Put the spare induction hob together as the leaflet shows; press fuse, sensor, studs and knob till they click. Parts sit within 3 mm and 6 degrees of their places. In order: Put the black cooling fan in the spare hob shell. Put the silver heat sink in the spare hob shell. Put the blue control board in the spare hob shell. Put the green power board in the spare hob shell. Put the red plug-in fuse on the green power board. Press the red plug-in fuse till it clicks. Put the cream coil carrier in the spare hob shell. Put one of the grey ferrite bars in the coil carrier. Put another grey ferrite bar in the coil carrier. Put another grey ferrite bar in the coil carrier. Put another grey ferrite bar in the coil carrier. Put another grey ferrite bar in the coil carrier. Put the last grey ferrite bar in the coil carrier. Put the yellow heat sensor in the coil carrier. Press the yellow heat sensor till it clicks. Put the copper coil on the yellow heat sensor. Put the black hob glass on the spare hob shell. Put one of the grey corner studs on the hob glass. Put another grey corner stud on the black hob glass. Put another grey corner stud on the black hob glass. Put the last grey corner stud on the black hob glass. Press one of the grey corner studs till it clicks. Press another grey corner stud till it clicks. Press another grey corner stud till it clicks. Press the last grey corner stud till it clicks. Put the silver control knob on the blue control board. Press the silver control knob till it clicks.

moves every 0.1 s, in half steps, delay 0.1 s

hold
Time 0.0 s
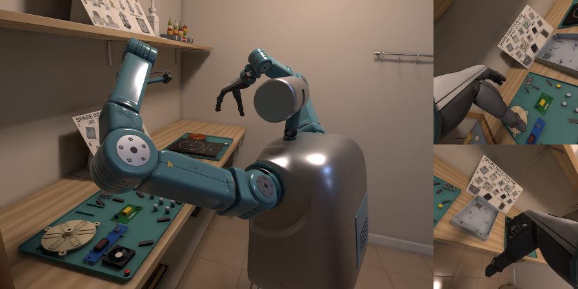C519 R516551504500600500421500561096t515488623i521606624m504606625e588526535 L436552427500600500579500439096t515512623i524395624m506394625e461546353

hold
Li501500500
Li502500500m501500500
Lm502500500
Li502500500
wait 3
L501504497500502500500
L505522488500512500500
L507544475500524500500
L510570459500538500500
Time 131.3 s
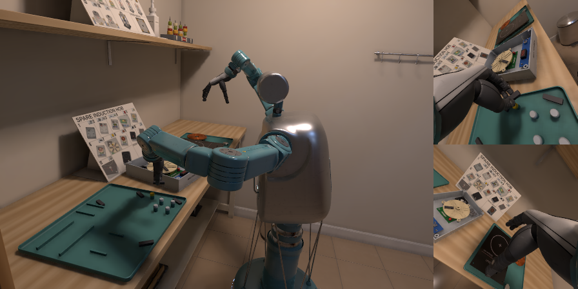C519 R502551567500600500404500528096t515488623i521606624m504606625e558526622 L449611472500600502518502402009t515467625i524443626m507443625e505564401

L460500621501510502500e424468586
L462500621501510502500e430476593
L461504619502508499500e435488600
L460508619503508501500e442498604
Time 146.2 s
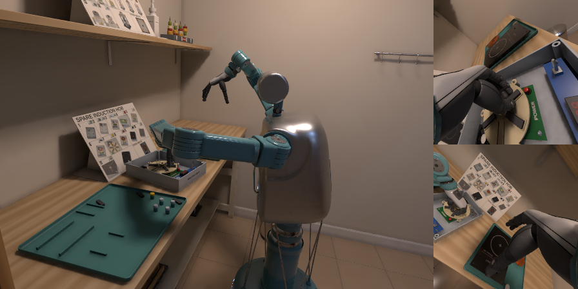C519 R502551567500600500404500528096t515488623i521606624m504606625e558526622 L453620526501600503493503400013t516469624i524441625m507442626e481565438

Lt500502500i500497500m500495500
Lt499500500m500495500
Li500498500
Lm499498500
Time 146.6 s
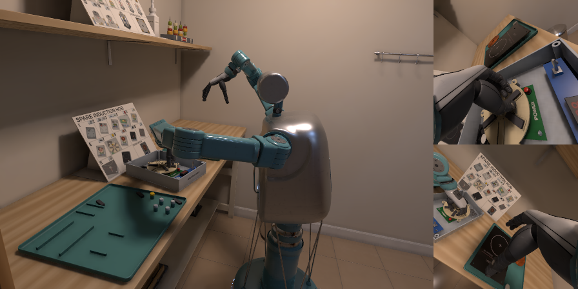C519 R502551567500600500404500528096t515488623i521606624m504606625e558526622 L453620526501600503493503400019t515471624i524438625m507437626e481565438

Lt500499500
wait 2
L497482490500490500500t500503500i500497500m500497500
L494464481498478501500
L489462466498460501500
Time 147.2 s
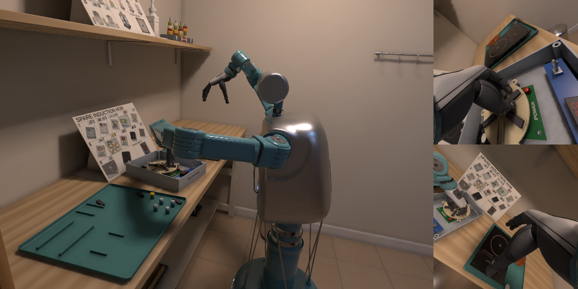C519 R502551567500600500404500528096t515488623i521606624m504606625e558526622 L452618525500600503498503400021t515471624i524435625m506435626e483562436

L486470454500444500500e529448453
L482480447500436500500
L482486447500436500500
L482492447500434500500
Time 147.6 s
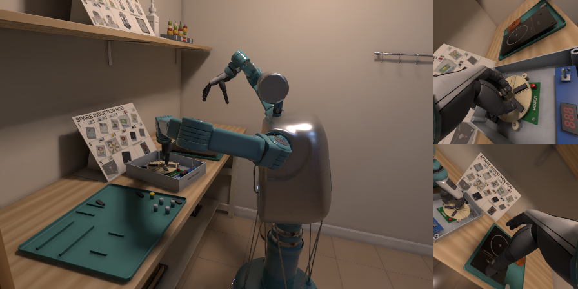C519 R502551567500600500404500528096t515488623i521606624m504606625e558526622 L450612516499600502533502406025t515473624i524434625m506433626e488554428

L482494447499434498500e524480470
L483496447499434498500
L481500445499434498500e512500479
L482500447498434501500e507506483
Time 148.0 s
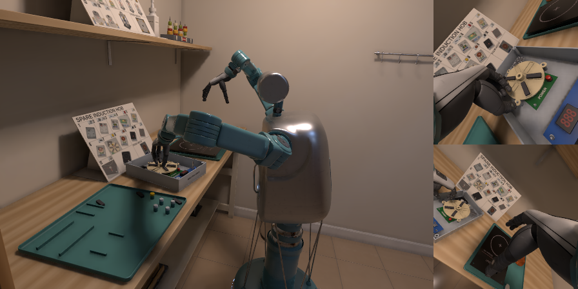C519 R502551567500600500404500528096t515488623i521606624m504606625e558526622 L445611503499600501577502436025t515473624i524434625m506433626e494549421

L480500448498434501500e503502495
L482498447500434500500e503494501
L482502447499434498500e501494502
L482502447499434498500e497494509
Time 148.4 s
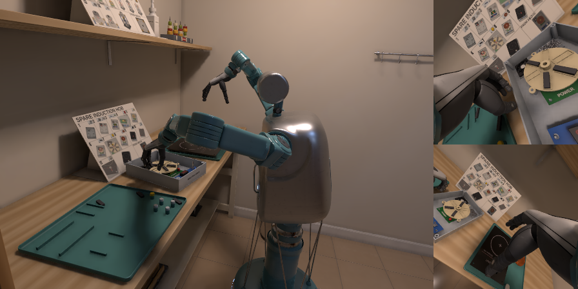C519 R502551567500600500404500528096t515488623i521606624m504606625e558526622 L441611492499600500598501480025t515473624i524434625m506433626e494549420

L482504447499434498500e495496510
L482506447500436500500e490508509
L482512447500436500500e486514515
L482522447500436500500e485510519
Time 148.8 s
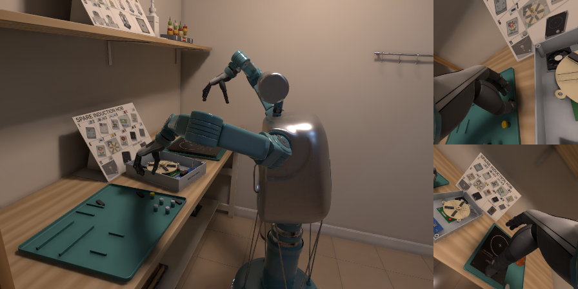C519 R502551567500600500404500528096t515488623i521606624m504606625e558526622 L437612480500600500596500528025t515473624i524434625m506433626e492550422

L482528449499438498500
L488534460499452498500
L491538471498466501500
L495534485498482501500
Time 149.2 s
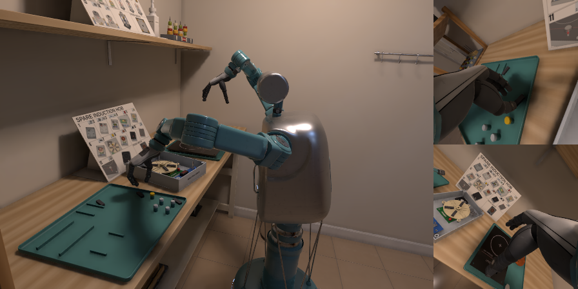C519 R502551567500600500404500528096t515488623i521606624m504606625e558526622 L434619470500600500577499564025t515473624i524434625m506433626e489553425

L496522495500494500500
L500512500
L500506500500500500500
hold
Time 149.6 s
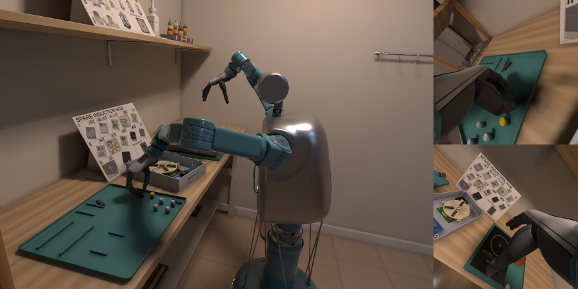C519 R502551567500600500404500528096t515488623i521606624m504606625e558526622 L433623469500600500573500568025t515473624i524434625m506433626e489554426

hold
hold
L501510502
L499522503
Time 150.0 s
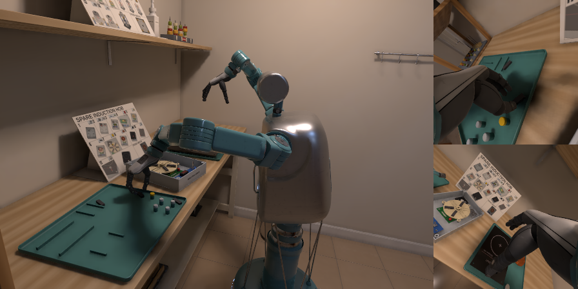C519 R502551567500600500404500528096t515488623i521606624m504606625e558526622 L433623469500600500573500568025t515473624i524434625m506433626e489554426

L498522501
L499514498
L500508500e498516494
L500506500e498516494
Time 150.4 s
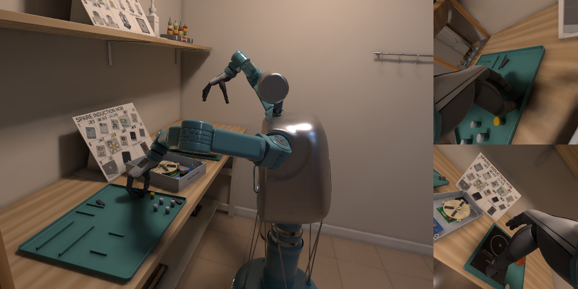C519 R502551567500600500404500528096t515488623i521606624m504606625e558526622 L433627469500600500573500568025t515473624i524434625m506433626e488557426

L500506500e499512496
L500502500e501500497
L496500495e501500497
L491500492
